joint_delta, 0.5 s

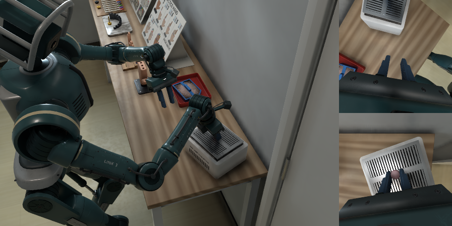R joints 55 14 -51 79 41 -87 -156, 592 -64 118, 34 14 -93, 36 -93 0, 23. L joints 51 34 -47 114 -114 97 -1, 438 97 175, 15 -30 -94, -90 -44 0, 30. Torso joints 382. Base. Camera 296 -940 1095, 10 72 -68, 98 -18 -5

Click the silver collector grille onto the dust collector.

R495500497498497506500478 L501499499498500500499500 B500500500
